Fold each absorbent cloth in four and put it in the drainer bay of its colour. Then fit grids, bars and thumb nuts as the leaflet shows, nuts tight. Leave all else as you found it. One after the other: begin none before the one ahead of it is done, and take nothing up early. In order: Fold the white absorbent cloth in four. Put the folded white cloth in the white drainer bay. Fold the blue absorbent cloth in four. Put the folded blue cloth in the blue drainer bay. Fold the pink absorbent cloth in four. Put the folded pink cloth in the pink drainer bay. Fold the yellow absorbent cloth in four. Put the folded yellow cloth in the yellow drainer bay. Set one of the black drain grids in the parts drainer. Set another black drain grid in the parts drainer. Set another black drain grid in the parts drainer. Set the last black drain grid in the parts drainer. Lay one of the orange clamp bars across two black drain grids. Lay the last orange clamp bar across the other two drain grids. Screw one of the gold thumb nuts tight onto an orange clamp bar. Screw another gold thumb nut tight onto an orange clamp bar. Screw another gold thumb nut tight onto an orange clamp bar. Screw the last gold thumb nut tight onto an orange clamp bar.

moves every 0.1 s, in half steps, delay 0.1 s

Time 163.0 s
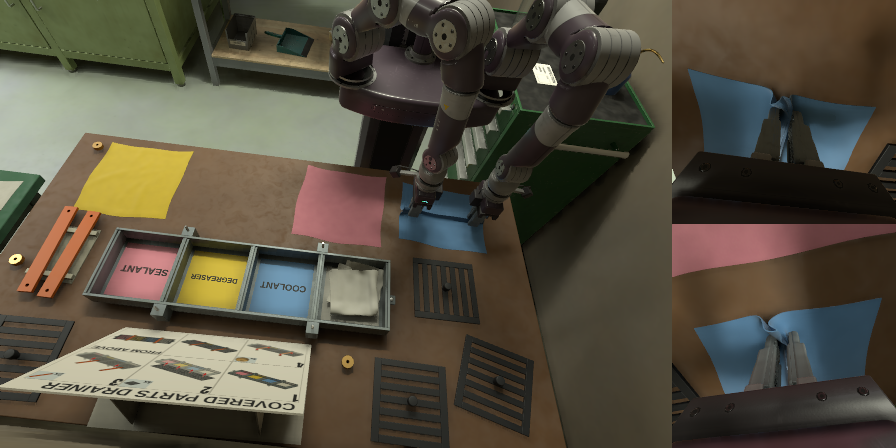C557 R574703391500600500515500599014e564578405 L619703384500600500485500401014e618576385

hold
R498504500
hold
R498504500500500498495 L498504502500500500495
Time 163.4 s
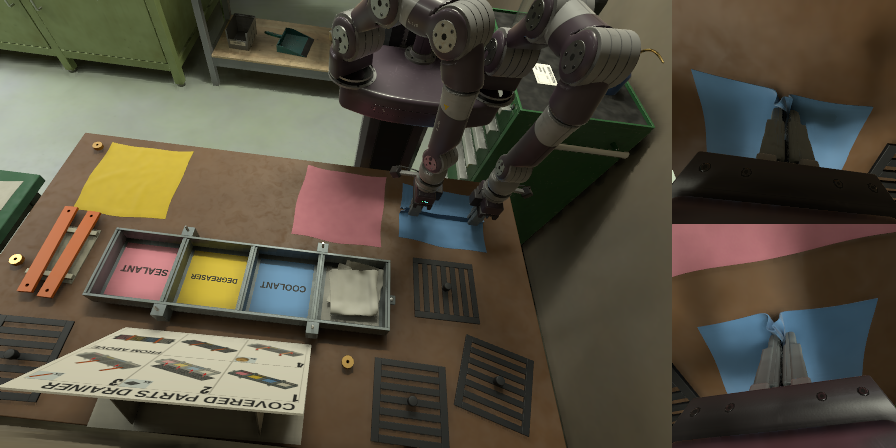C557 R574703391500600500515500599007e564578405 L619703384500600500485500401008e618576385

hold
L500504502
hold
hold
hold
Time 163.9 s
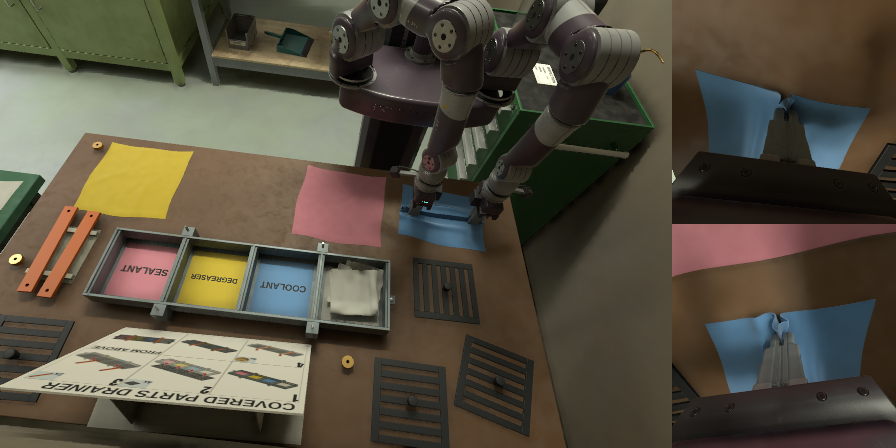C557 R574703391500600501515499599003e563578405 L619703384500600500485500401003e618576385

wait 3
R498496502 L500496502
R498488502 L500488502
R498480502 L500478502
R498472502 L498470504
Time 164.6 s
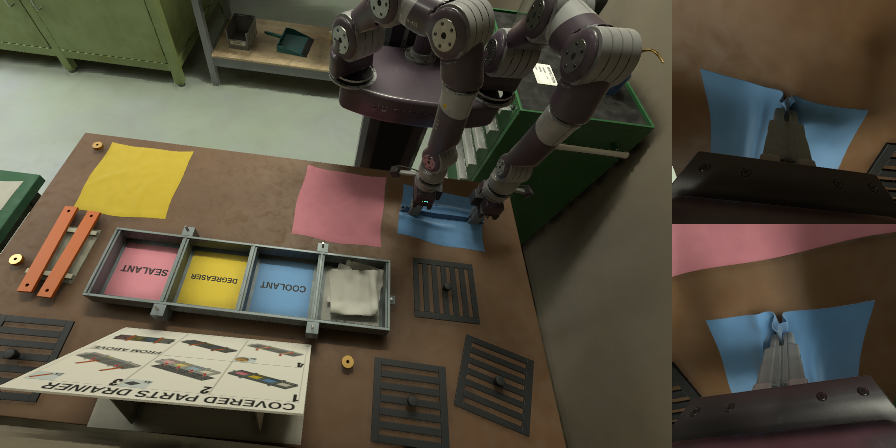C557 R575702391501600500515499599003e563576405 L619702384500600500485500401003e618573387

R498464502498498502500 L498464504500498500500
R496458504500496502500 L498458504
R496448504500496500500 L498448504500496500500
R496444504500494500500 L498444504500494500500
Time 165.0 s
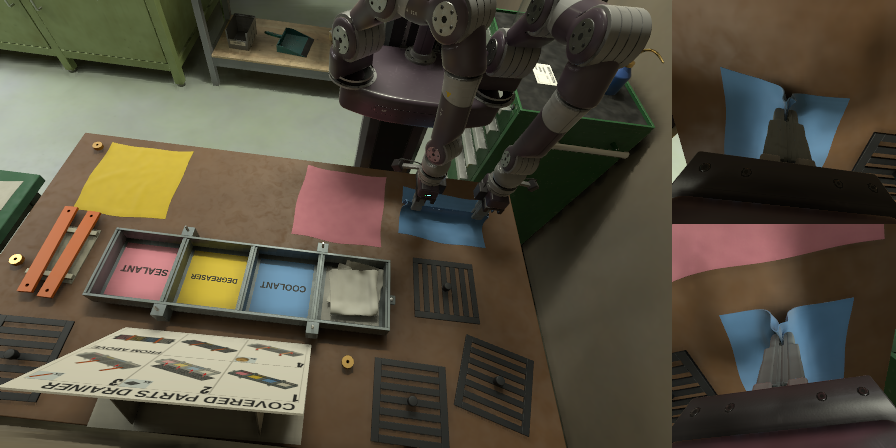C557 R574694391500600500513500599003e560569409 L619694384500600500486499401003e618565392

R498444504500494500500 L500446504502494500500
R499448506500494502500 L501448506502494500500
R497454510 L501452512
R497456514 L502456516
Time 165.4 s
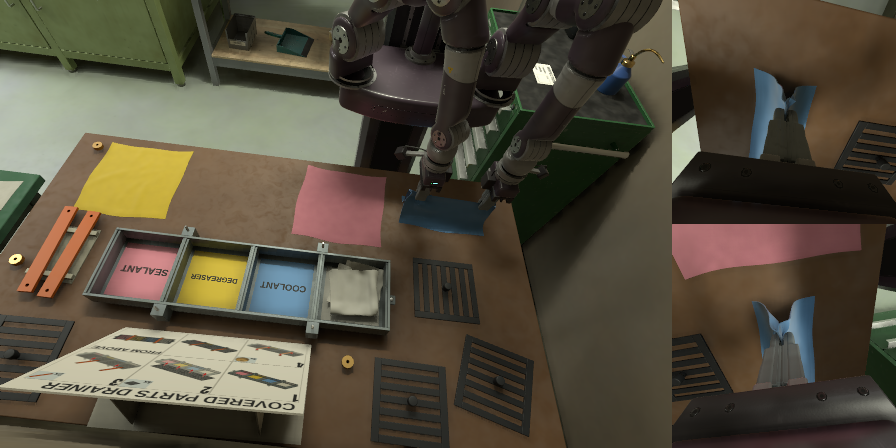C557 R574683392500600500510500600003e557560414 L619683385500600500490500400003e618555400

R498460522 L502462524
R499464526 L505464530
R499472530 L505470534
R499480530 L503478534
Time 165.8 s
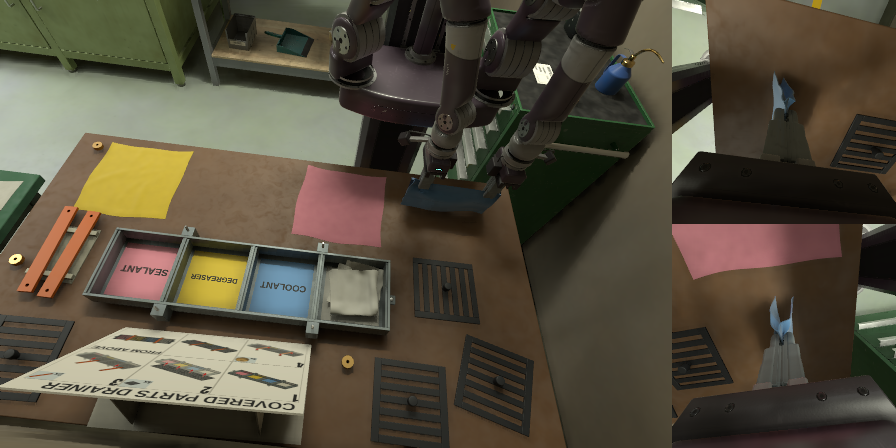C557 R575675396500600499510501600003e555554421 L619675390500600500490500400003e619549408

R501490528e501492510 L503488534e501490532
R501494526502500500500e501494512 L505494532e503496526
R501498526e499496514 L505498530
R499498528e501500508 L503498530e502498522
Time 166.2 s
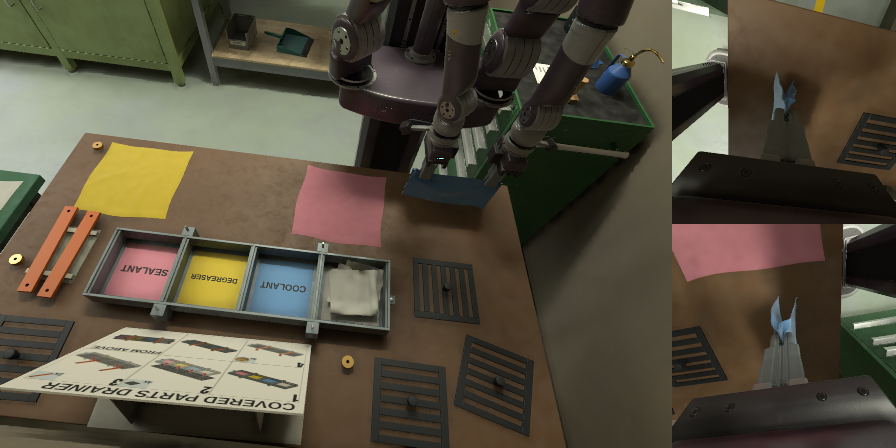C557 R575673401500600500510500600003e555552424 L620673396500600500490500400003e619547414

R499500528e505496506 L503498532e501500528
R499500526 L503498530
R500500518 L504500518
L503500508
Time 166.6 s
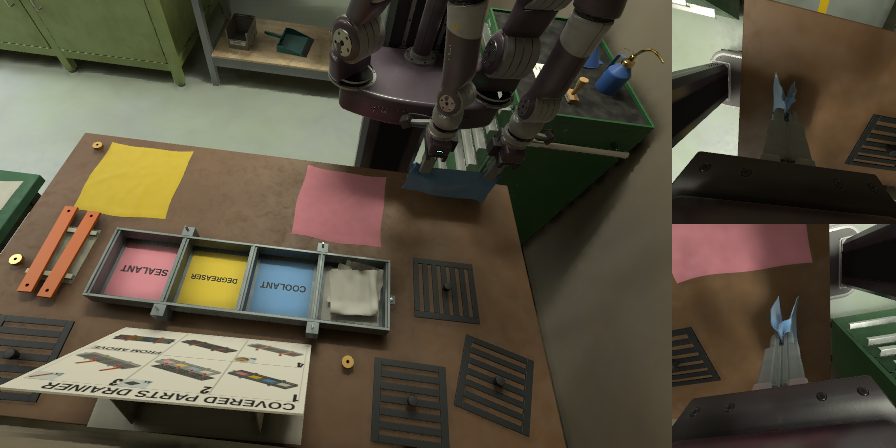C557 R576672406500600500510500600003e555551426 L621672402500600500490500400003e620547418

hold
hold
hold
hold
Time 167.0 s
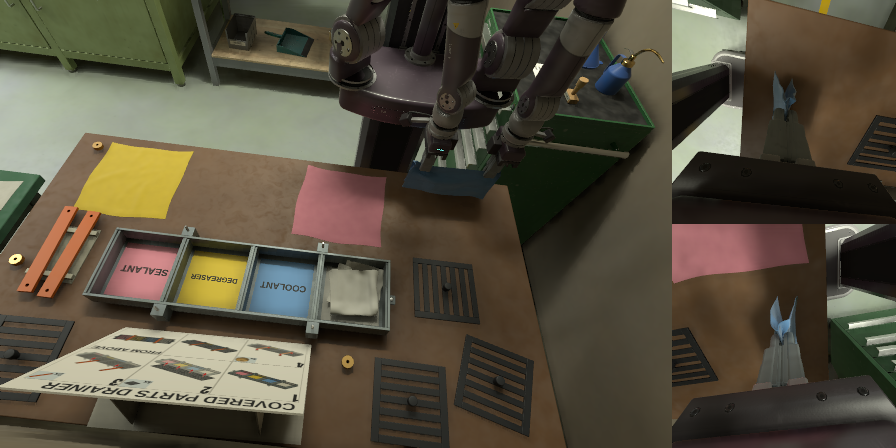C557 R576672407501600500510500600003e555551426 L621672402500600500490500400003e620547418

hold
hold
hold
hold
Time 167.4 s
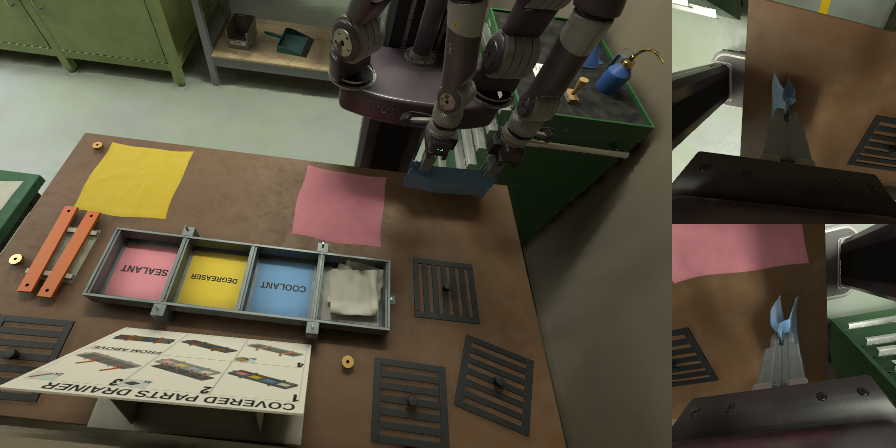C557 R576672407501600500510500600003e555551426 L621672402500600500490500400003e620547418

hold
hold
hold
hold
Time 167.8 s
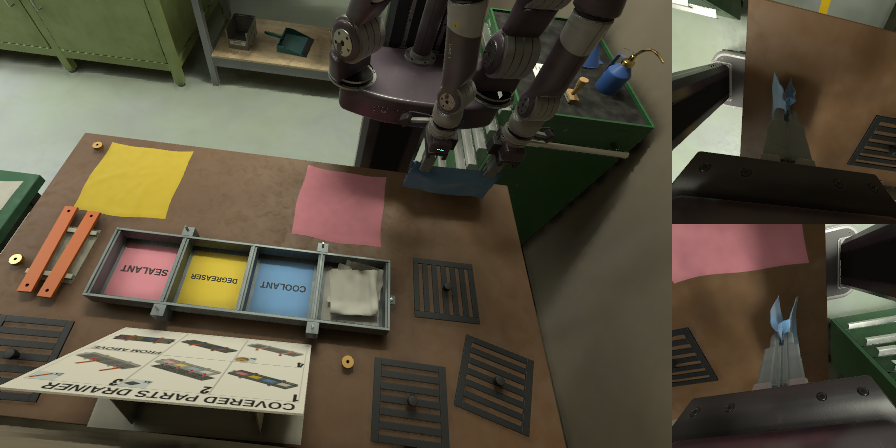C557 R576672407501600500510500600003e555551426 L621672402500600500490500400003e620547418

hold
hold
hold
hold
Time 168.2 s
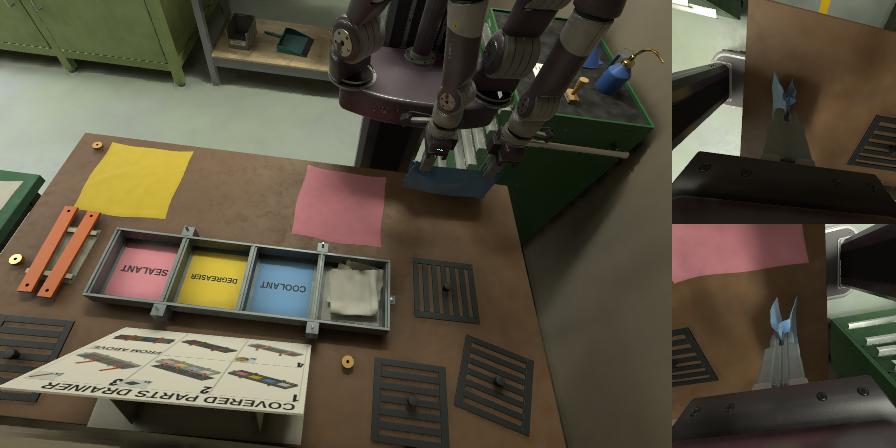C557 R576672407501600500510500600003e555551426 L621672402500600500490500400003e620547418

hold
hold
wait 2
R496508500 L500506500
R496516498 L500514498
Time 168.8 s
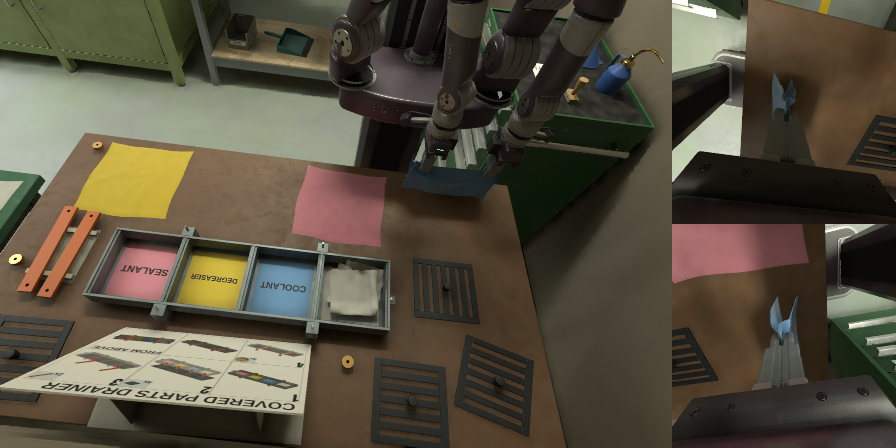C557 R576672407501600500510500600003e556551426 L621672402500600500490500400003e620547417

R496518496 L500518496
R495518494 L499518492
R494518484 L498516482
R493518473 L497516472
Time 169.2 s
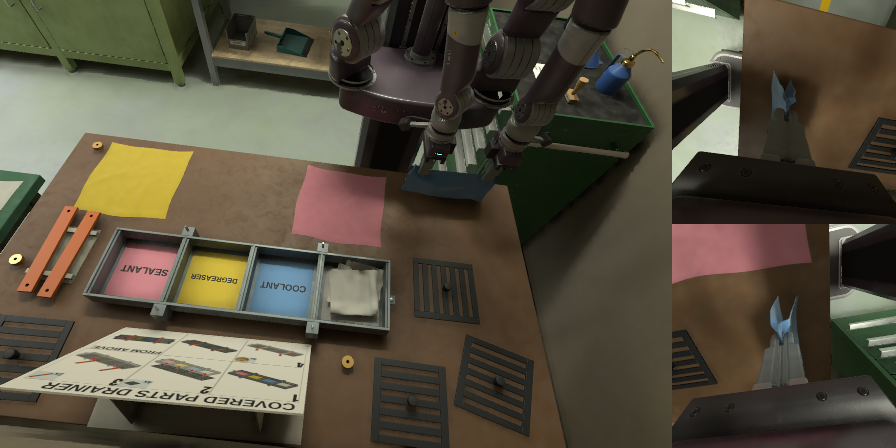C557 R576676405500600500510500600003e557554423 L621676401500600500490500400003e620550413

R492518459 L496516458
R491518453 L495518452
R491518453 L495518450
R491518455 L495518454
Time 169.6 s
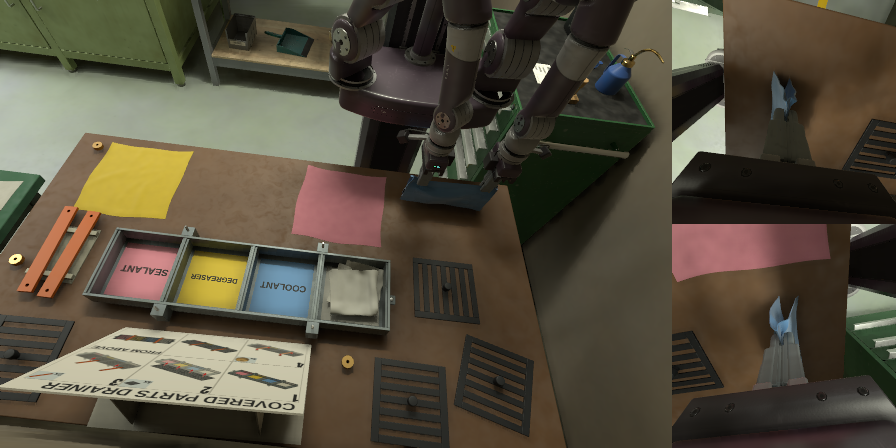C557 R575680397501600501510499600003e557558416 L620680392500600501490501400003e619554406

R492520459 L496516460
R492520463 L496518462
R493520467 L497518466
R493518471 L497518470
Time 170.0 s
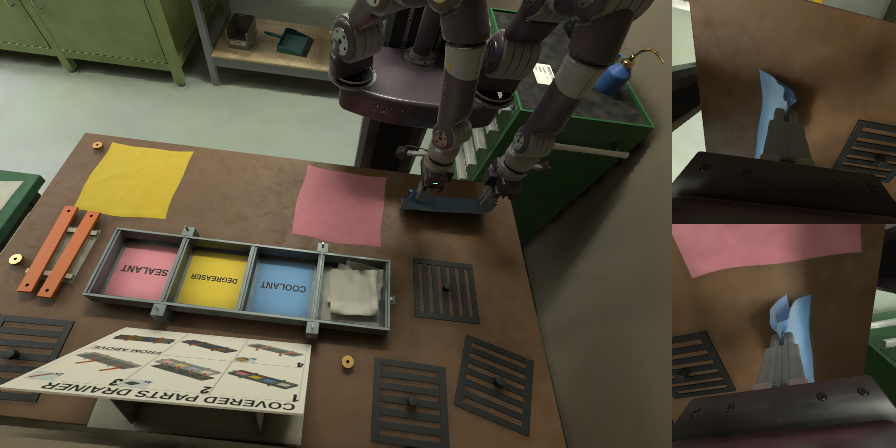C557 R574684388501600501509499600003e557563410 L619684384500600501490501400003e618559400

R494518477 L497518474
R494520479 L498518478
R494522479 L498520478
R492524479 L498522476
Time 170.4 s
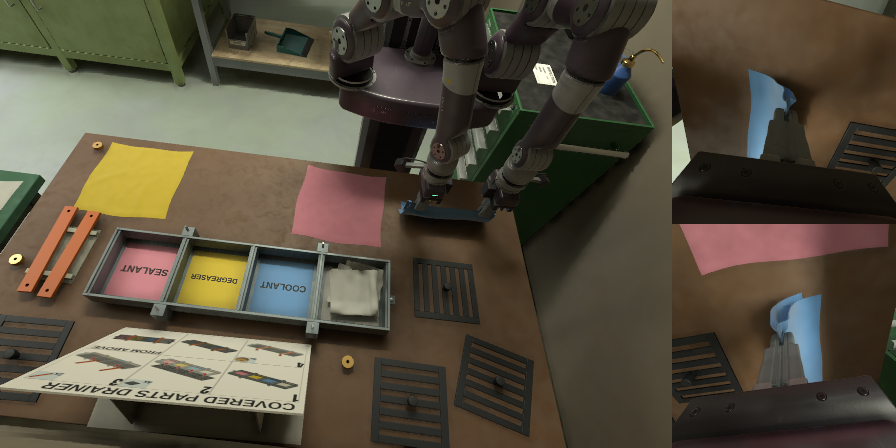C557 R573688383500600501509499600003e557567406 L618688378500600501490501400003e618563395

R494526477 L497524474
R493528475 L497526472
R493528475 L497526472
R493528475 L497526474
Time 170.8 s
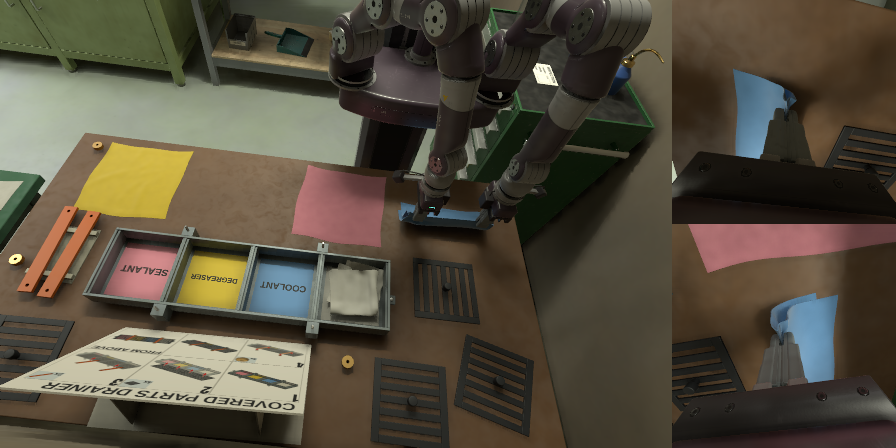C557 R573694377501600501510499600003e557573401 L618694373500600501490501400003e617569390

R494526479 L498526478
R494524481 L498524482
R494520484 L498518484
R495516486498500500514 L499514488498500498514
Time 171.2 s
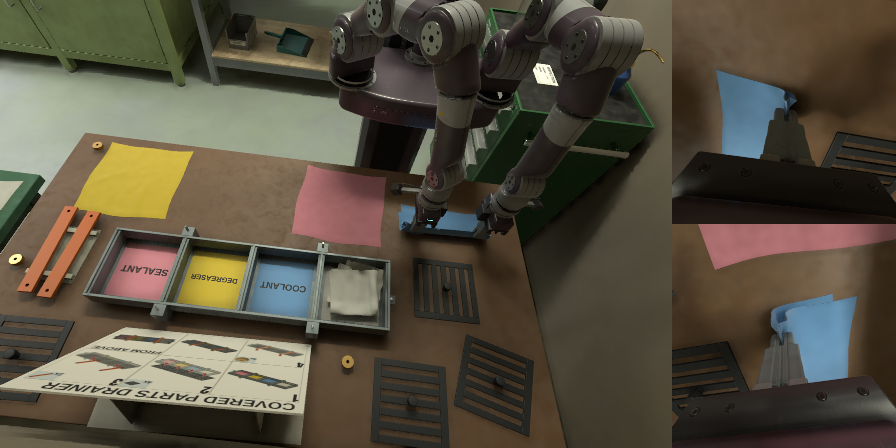C557 R572699372501600501510499600003e557578398 L617699368500600501490501400003e617574387

R495508490498500500508 L499508490498500498508
R497504494498500500517 L500504496500500500505
R498500496 L500500496
R497500494 L497498494
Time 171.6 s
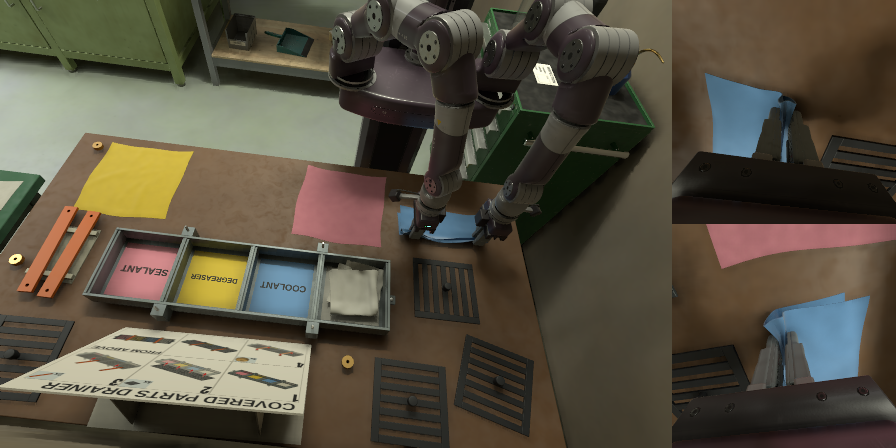C557 R572701371500600500509500600022e557580397 L617701366500600500490500400022e617575386

R497498490 L497498490
R497498488 L497498488
R496498484 L496498484
R496498480500500500503 L496498480500500500503
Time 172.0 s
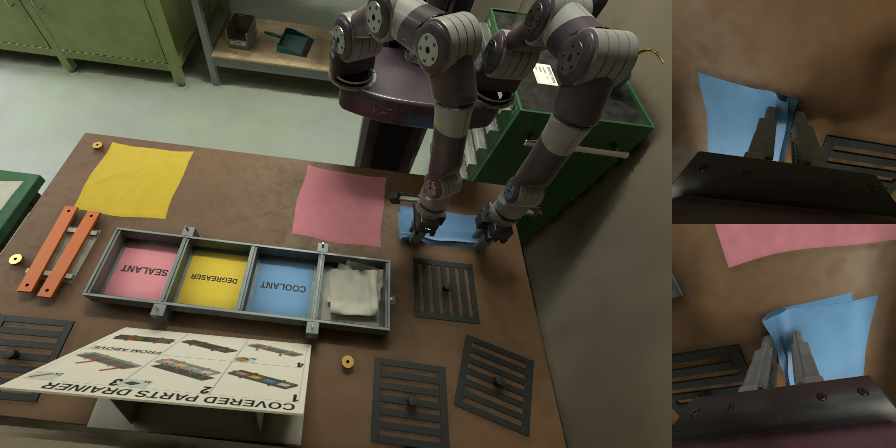C557 R572701368500600500510500600022e556580396 L617701364500600500490500400022e617576385

R496498478 L496496478
R498496478 L496496480498500500503
R497496486 L497496486
R497494492500500500507 L497494490500500500505
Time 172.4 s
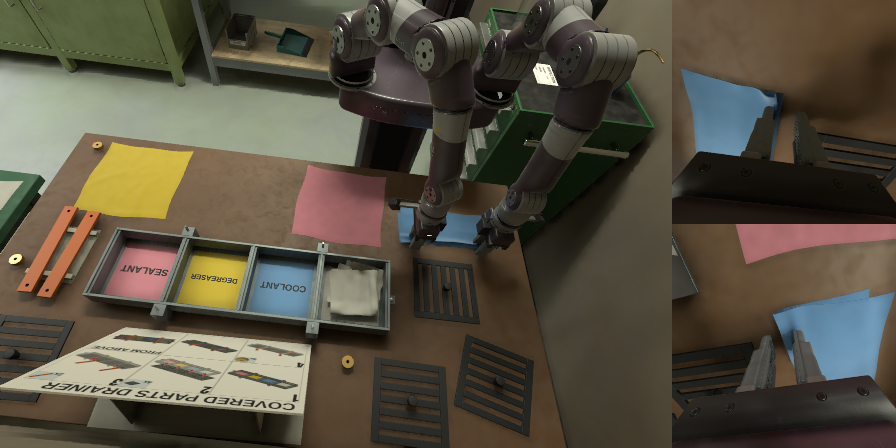C557 R571700363500600500509500600025e555582394 L617700359500600500490500400026e617577384

R498488498 L498488496
R498480502500500500505 L500480502500500500506
R498472504 L501472506
R499466508500500500505 L499466508500500500505
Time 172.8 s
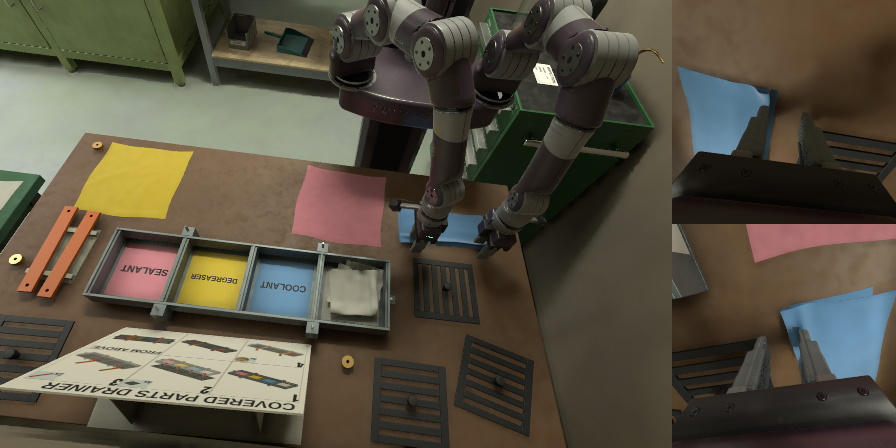C557 R571698363500600500509500600037e555579395 L617698358500600500490500400037e617574385

R499466510 L501466510
R495468515500500500505 L503468514500500498504
R492470521 L508470519
R487470527500500500505 L511468525500500500505
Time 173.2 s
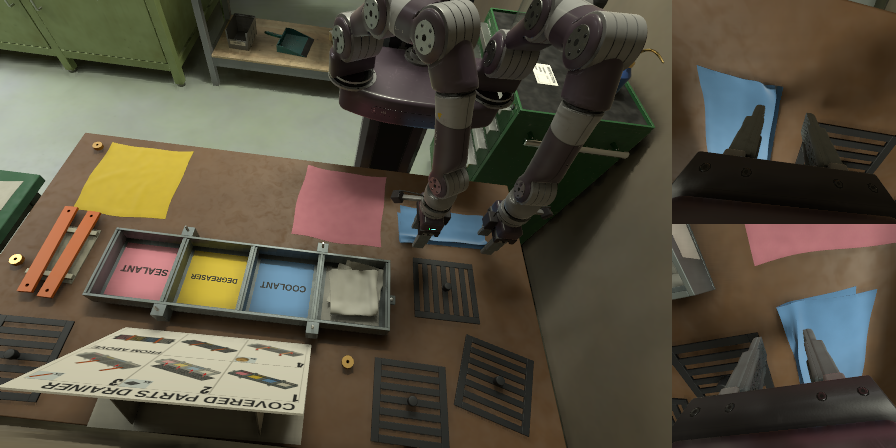C557 R571691365500600500509500600047e553573398 L617691360500600500490500400046e617568389

R483470534 L513468531
R482468538500500500504 L516470535500500500505
R480468544 L518470540
R478472544 L520472540
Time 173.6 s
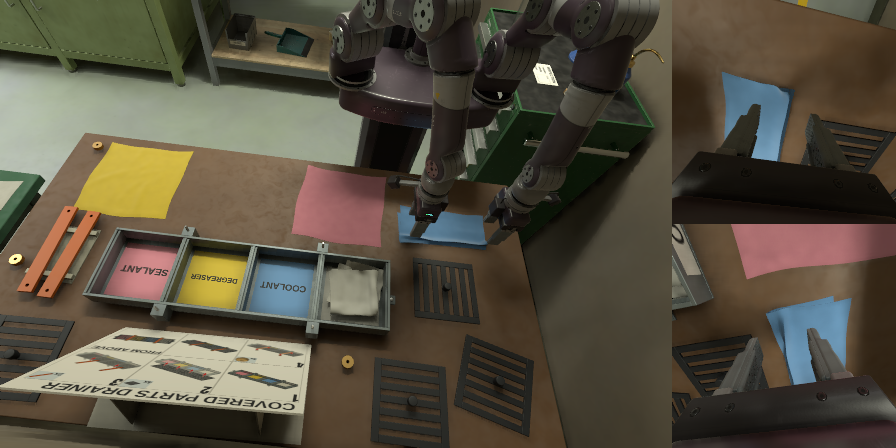C557 R567685371501600500509500600056e551565404 L620685366500600499490499400056e620561395

R485482530 L513480527
hold
hold
R498500500 L500500500
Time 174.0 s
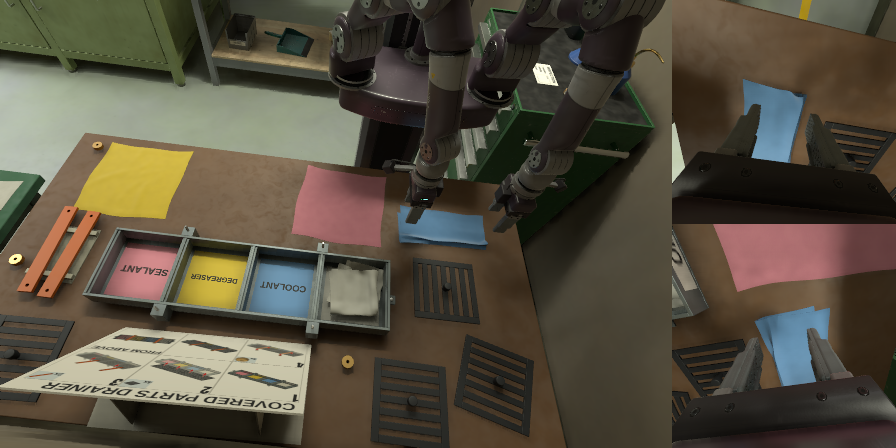C557 R565682376501600500509500600056e550562406 L623682371500600500490500400056e621559398

R500498504500502500505 L502498502500500500503
R515498507500516500500 L517492506
R531498505500530500504 L535486507500500500496
R539500504500536500500 L543484506
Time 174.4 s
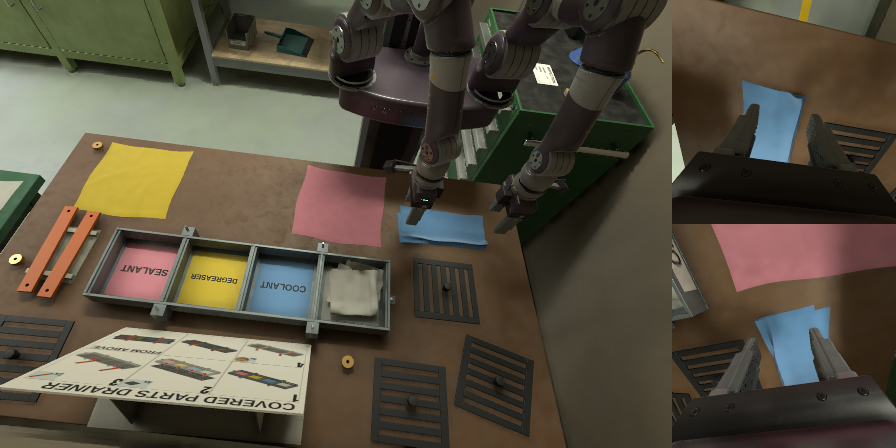C557 R567682377500600500517500599061e552563406 L625681371500600500490500400059e623558399

R539502504500536500500 L543486506
R535504505500538500500 L541486506
R533504505500538498504 L537486504
R531506505500536498500 L533486505
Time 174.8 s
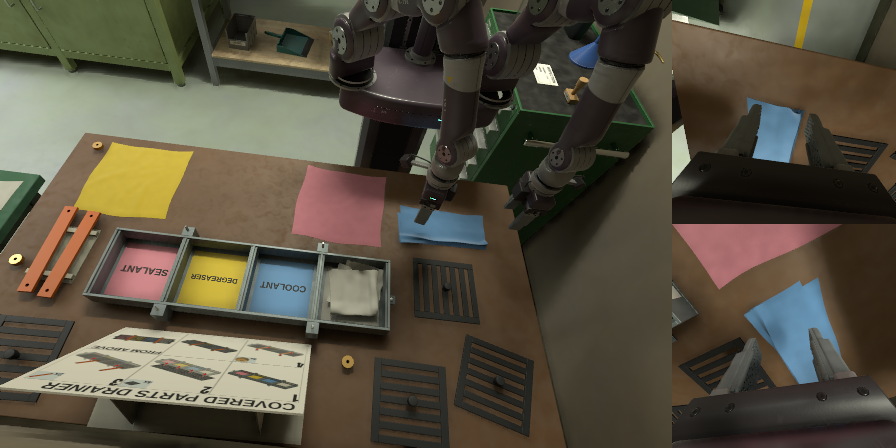C557 R575683377499600500543500590060e556565407 L634678372499600500490500400055e628557401

R531506505500536498504 L529486505500500498497
R529508505500536500500 L523488506
R526508503500536500500 L515490505
R524508504500536498500 L511490505
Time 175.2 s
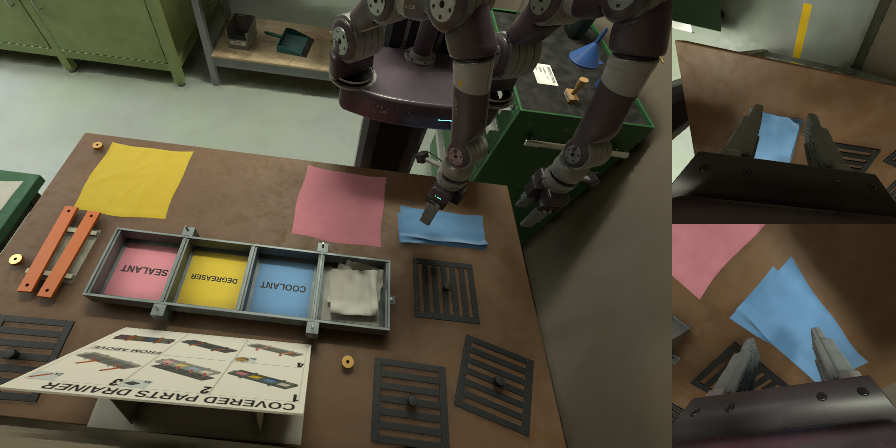C557 R581685378499600500565500576065e561567407 L640676372500600500490500400052e631555403

R522508504500538498504 L507490505
R521510504500536498500 L505492506
R521510504500536498500 L505492506
R520512502500536500500 L505490506
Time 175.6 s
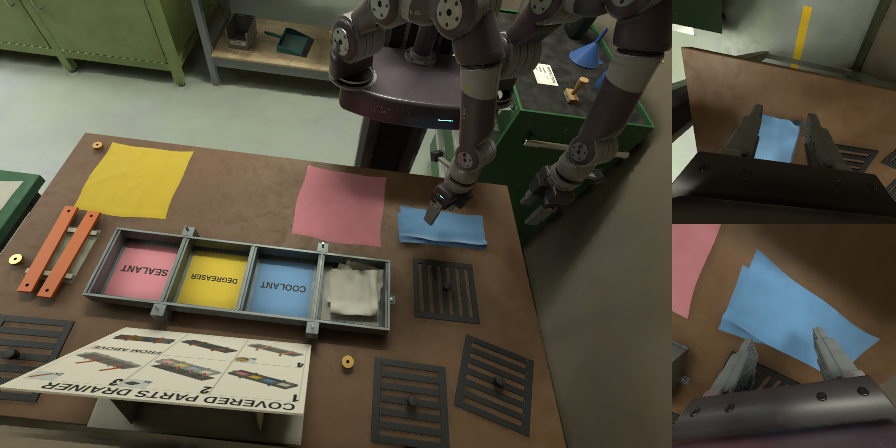C557 R586687378500600500583500555069e564570407 L642674373500600500490500400052e632554404

R518512502500536500504 L505490506500500500503
R514514503500538498500 L503492506
R512514503500536498500 L502492504500500500496
R512516501498534500500 L502492504
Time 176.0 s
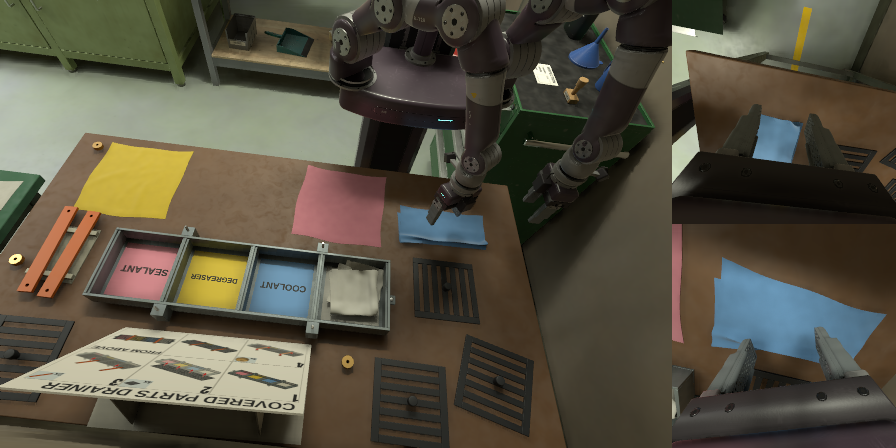C557 R590690378500600500595500531073e566573406 L643673374500600500490500400055e632553406

R512522501498532500500 L502492504500500500496
R510528503500532498500 L503494506
R510530503500532498505 L502494504
R506528501500530498500 L500494504
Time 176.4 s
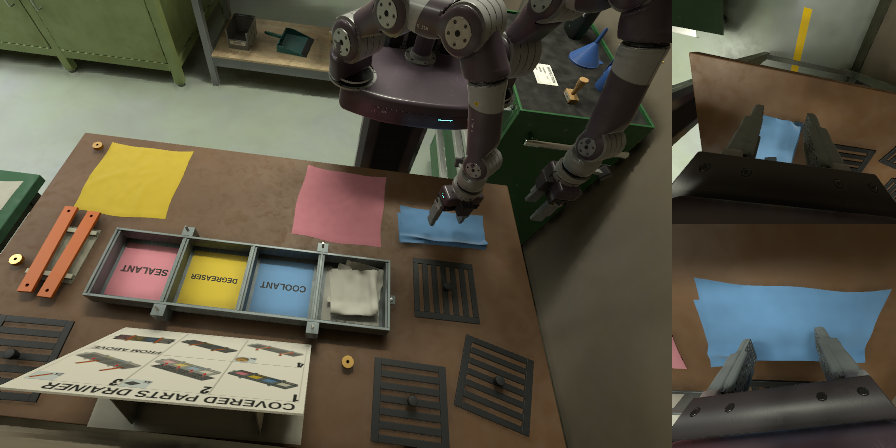C557 R593695378500600500600500507076e569578405 L644672374500600500490500400049e632553407

R504526502500528500497 L500492504
R500522502500518500500
R500516502 L500494502
R498514502 L500496502
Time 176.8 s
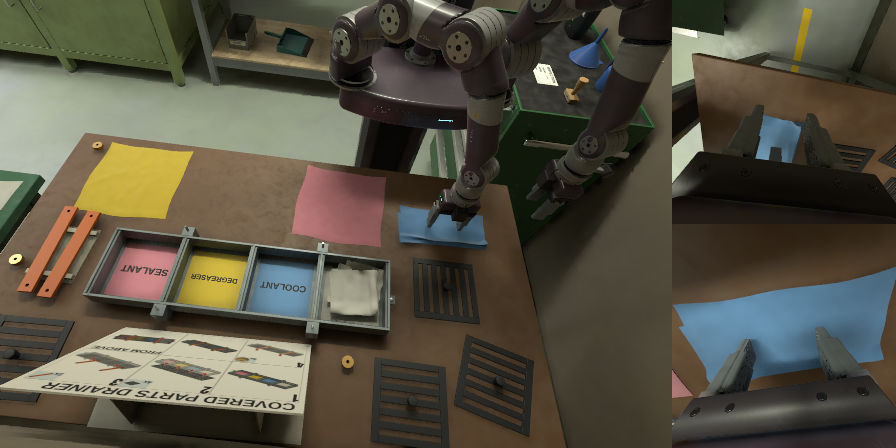C557 R594701378500600500600501490075e571583404 L644671375500600500490500400049e632552407

R498512502 L500496502
R498508502
R498506502 L498496504
hold
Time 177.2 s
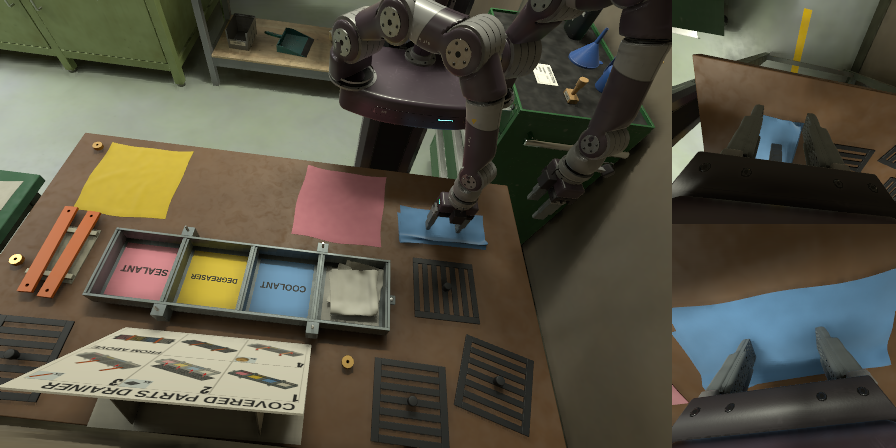C557 R594703378500600500600500491075e571585404 L645671375500600500490500400049e632552408

hold
hold
hold
R498500502500502500490
hold
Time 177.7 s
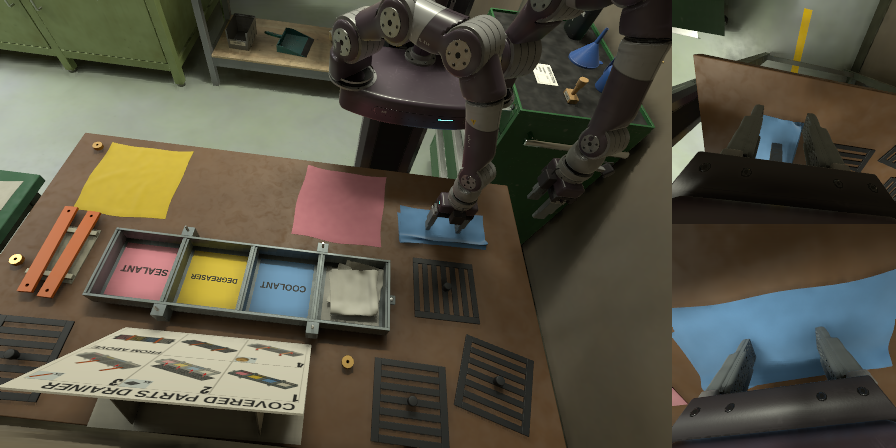C557 R594704378500600500600500490075e571585404 L645670375500600500490500400049e632552408

hold
hold
R498502502500500500492
hold
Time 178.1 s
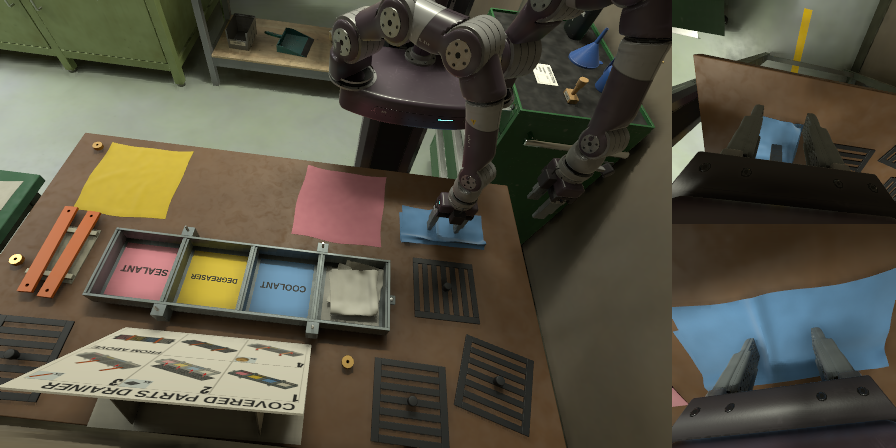C557 R594704378500600500599500490058e571585404 L645670375500600500490500400049e632552408

hold
hold
R498502502500498500490
R498502502500498500490
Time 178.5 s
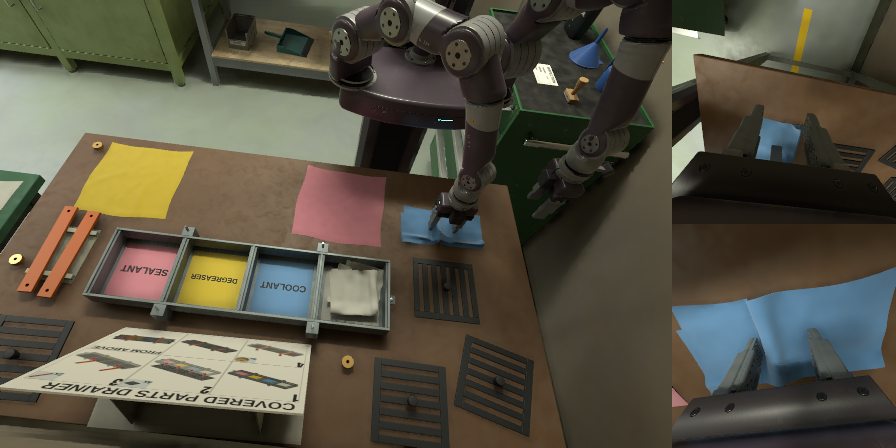C557 R594704378500600500600500490048e571585404 L645670375500600500490500400049e632552408

hold
hold
R498502502500500500493
hold
R498502502500500500490
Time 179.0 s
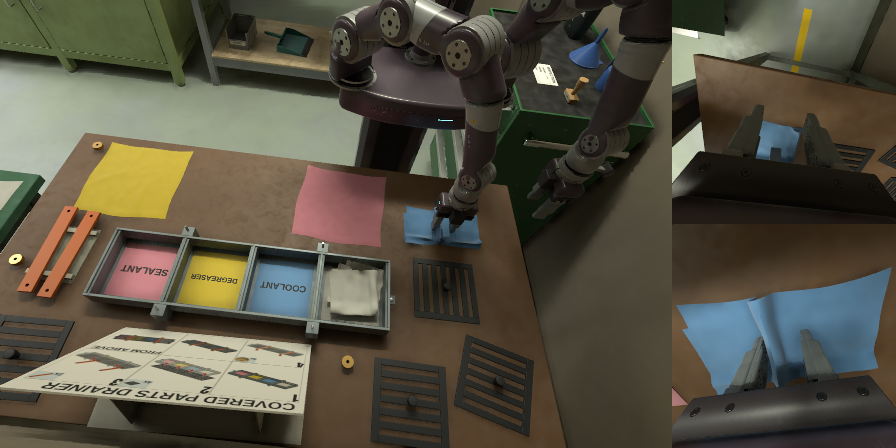C557 R594704378500600500600500490041e571585403 L645670375500600500490500400049e632552408

R498502502500500498490
hold
hold
hold
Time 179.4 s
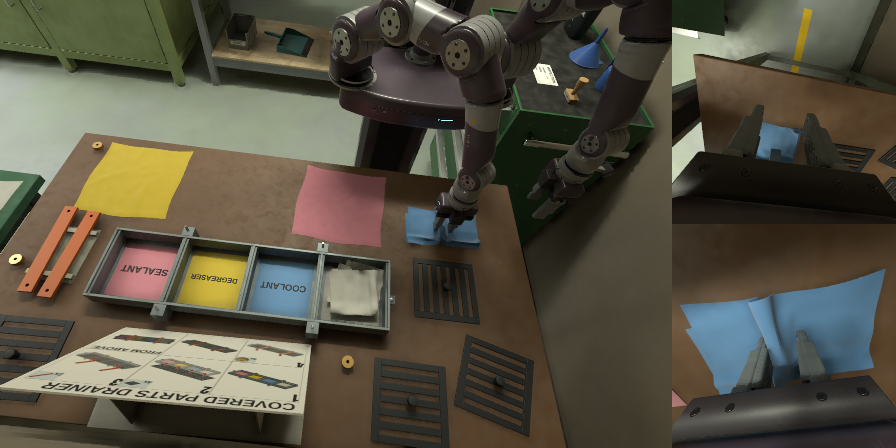C557 R594703378501600500600499490031e571585403 L645670375500600500490500400049e632552408

R498502502498500502492
hold
R498502502500500500500
hold
